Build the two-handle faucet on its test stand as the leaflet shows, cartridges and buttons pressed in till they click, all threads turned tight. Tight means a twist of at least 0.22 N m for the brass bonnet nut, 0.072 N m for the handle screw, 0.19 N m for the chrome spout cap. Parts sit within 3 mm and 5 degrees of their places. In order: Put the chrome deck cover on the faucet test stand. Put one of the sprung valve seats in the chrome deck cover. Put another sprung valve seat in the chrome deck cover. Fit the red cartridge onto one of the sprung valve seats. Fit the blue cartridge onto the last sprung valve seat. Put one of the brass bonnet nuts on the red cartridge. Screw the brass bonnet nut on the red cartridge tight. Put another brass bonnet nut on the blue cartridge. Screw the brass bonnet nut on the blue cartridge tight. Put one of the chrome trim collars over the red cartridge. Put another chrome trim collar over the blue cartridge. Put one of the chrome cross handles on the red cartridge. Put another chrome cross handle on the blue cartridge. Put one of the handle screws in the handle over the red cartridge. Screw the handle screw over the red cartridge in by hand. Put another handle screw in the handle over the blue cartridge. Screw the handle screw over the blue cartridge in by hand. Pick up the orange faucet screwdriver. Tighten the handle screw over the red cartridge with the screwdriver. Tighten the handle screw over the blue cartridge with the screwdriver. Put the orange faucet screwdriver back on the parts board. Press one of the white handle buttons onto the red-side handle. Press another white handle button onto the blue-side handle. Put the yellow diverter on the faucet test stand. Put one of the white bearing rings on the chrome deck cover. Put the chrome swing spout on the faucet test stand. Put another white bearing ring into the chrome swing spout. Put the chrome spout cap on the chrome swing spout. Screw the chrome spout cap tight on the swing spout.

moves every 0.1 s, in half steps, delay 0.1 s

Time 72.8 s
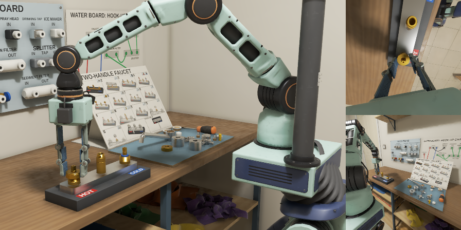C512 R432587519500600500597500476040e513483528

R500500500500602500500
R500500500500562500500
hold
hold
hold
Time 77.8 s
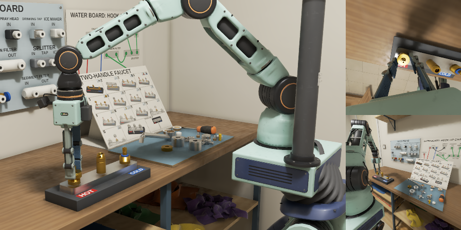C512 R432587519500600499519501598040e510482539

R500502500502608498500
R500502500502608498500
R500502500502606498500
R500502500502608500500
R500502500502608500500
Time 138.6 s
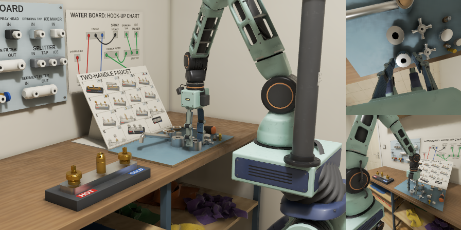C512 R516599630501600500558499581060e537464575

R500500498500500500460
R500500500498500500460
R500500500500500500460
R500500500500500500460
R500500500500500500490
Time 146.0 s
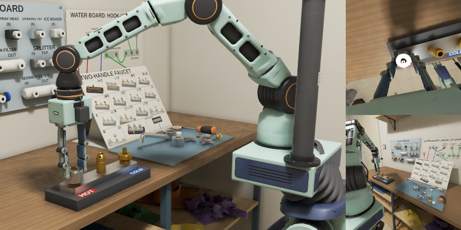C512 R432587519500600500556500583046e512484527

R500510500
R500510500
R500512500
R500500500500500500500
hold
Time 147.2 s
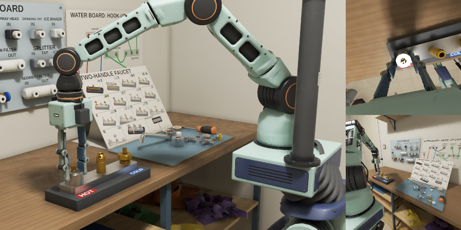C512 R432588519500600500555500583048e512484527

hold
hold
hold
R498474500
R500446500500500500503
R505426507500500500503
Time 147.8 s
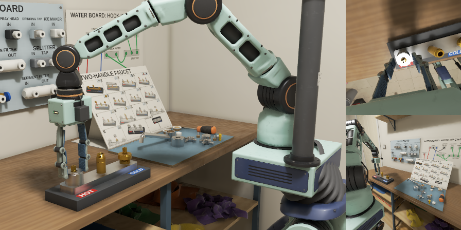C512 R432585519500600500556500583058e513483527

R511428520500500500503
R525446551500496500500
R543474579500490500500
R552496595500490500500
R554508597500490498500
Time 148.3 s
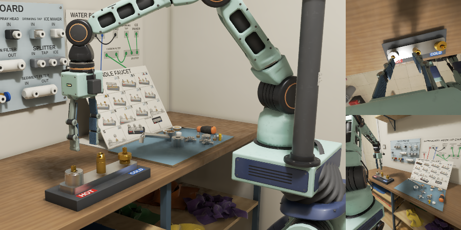C512 R439571532499600500552501586061e521474534

R552512595500490498500
R552512595500490498500
R554512597500490498500
R554512597500490498500e525482529
R554512595502490500500
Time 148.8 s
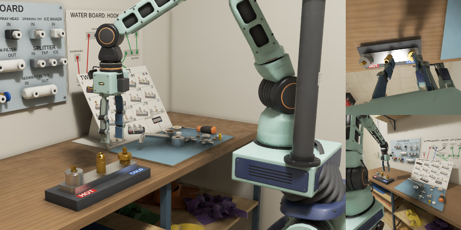C512 R454575558500600499543501590061e530465546

R552512595502490500500
R554512597500490498500
R554514597500490498500
R554514597500492498500
R552512596502492500500
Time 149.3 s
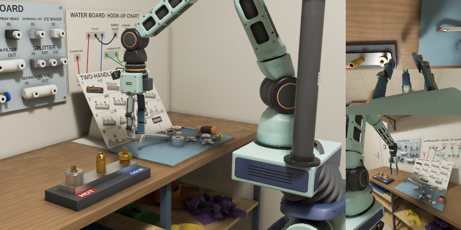C512 R469578585500600499534501594061e536461554

R554512597502490500500
R554512595500490498500
R552512595500490498500
R552514596502490500500
R554514595502490500500e491508531
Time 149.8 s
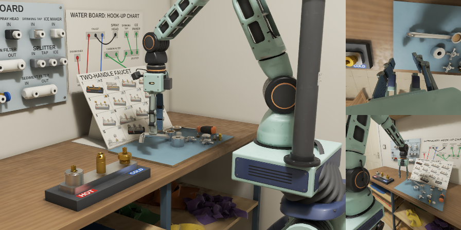C512 R483582611500600499525501597061e538461564

R554512597500490498500
R550512596500492498500
R552516595502492500500
R538526570502492500500
R525532543
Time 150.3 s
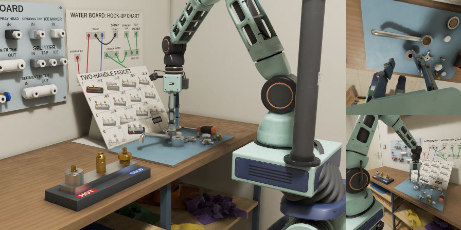C512 R498586637500600499517501599061e536464575

R511524520
hold
R500500500
hold
R500502500
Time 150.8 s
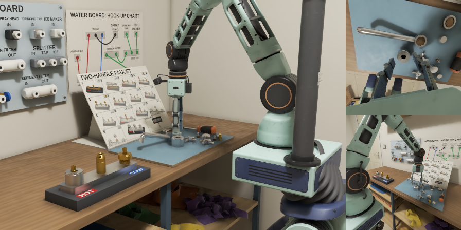C512 R500590641500600500516500599061e533467580

R502516500
R502534500500498500500
R502540500
R500534500
R500520498
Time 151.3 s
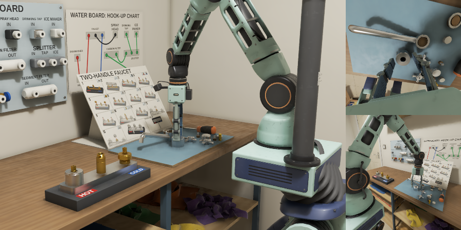C512 R501597641500600500515500599061e531469582

hold
hold
R500500500500500500460
R500500500500500500460
R500500500500500500460
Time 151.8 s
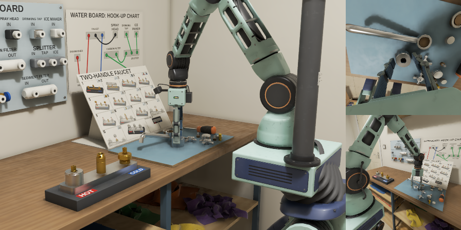C512 R501598641500600500515500599055e530469583

R500500500500500500460
R500500500500500500490
R500500500500500500490
R500500500500500500490
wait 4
R497474495
R492450486500502500500
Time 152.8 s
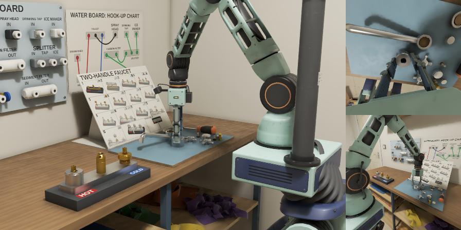C512 R501598641500600500515500599046e530470583

R475446457502508500500
R458460426500514500500
R451470410500514500500
R450474406500514500500
R448476404498516500500e507490448
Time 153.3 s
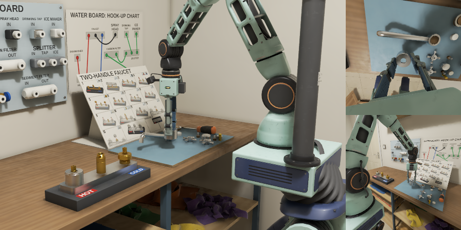C512 R493587626500600501523499597046e536463571

R448476405498516500500
R447476407500516500500
R448476405500516500500
R448476405498514500500
R448476405498514502500
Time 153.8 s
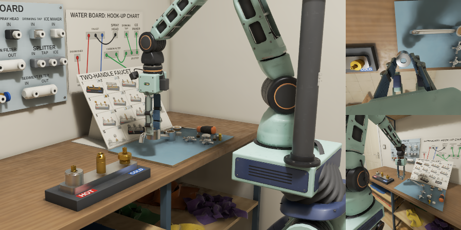C512 R478580600500600501538499593046e538461559

R448476405500516502500
R448476405500516500500
R448476405498516500500
R451480408498514502500
R463500431500510502500
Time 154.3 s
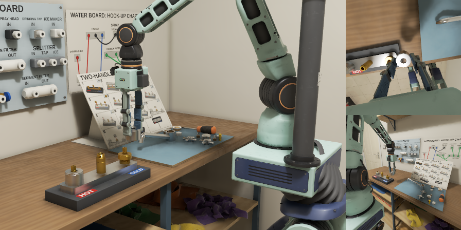C512 R464574574500600501551499586046e537462551

R474518453500508500500
R486518477
hold
hold
hold
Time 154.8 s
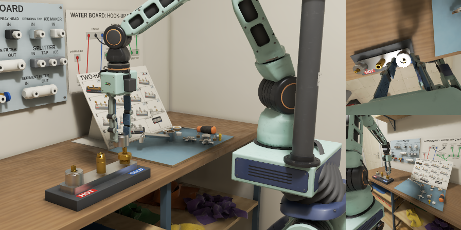C512 R458575563500600501556499583046e533464547

hold
R505500497
R507500495
R509500494
R509502494498500500500
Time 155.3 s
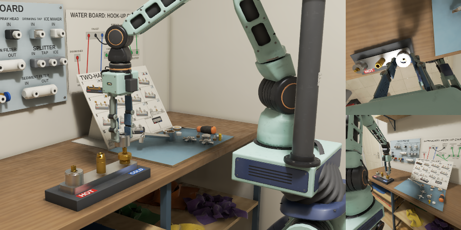C512 R459575563500600501556499583046e534463547

R507502495
R505502497
R505502497
R503502496
R500504498
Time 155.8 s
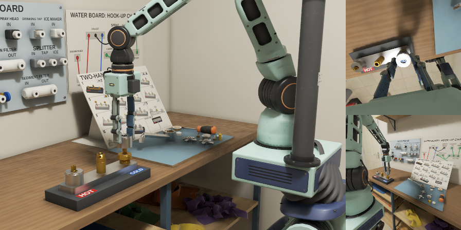C512 R460576561500600500556500583046e535463547

R500508500
R500510500
R500510500
R500510500e495502491
R500510500
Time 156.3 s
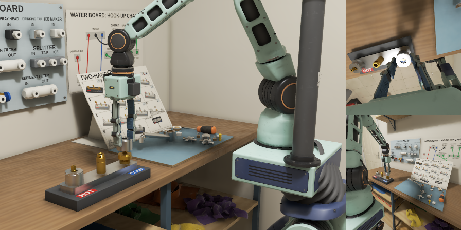C512 R460578561500600500556500583046e534463547

R500510500
R500512500
R500512500
R500510500
R502510500
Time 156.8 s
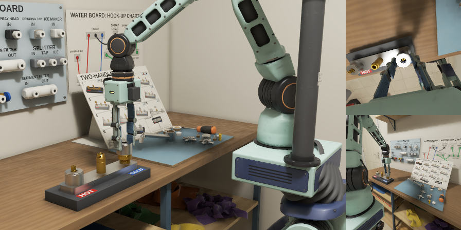C512 R460582561500600500556500583046e532464545

R502510500
R500510500
R500510500
R500510500
R500510500
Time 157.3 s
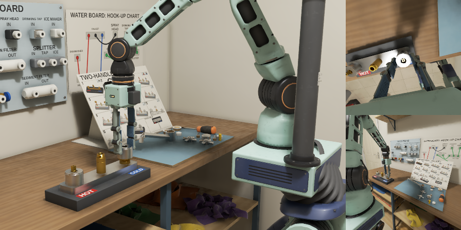C512 R460584561500600500556500583046e531465545

R500510500
R500510500
R500510500
R500510500
R500510500
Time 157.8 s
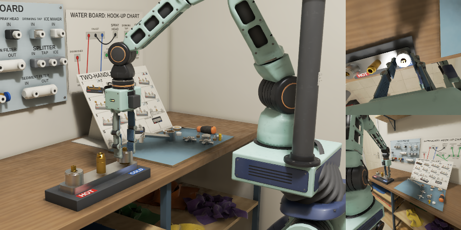C512 R460587561500600500556500583046e529466545

R500510500
R500510500
R500500500
hold
hold
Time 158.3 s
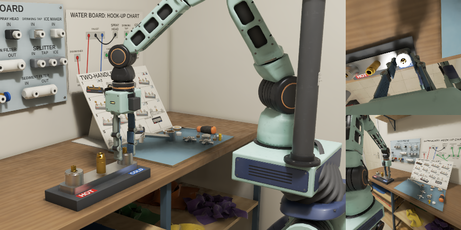C512 R460589561500600500556500583046e529466545

hold
hold
hold
R500500500500500500511
hold
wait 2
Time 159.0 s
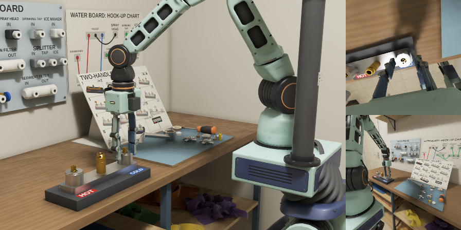C512 R460589561500600500556500583058e529466545

hold
hold
R500476500
R500452502500500500493
R504438511500498500500
R512442524500494500500
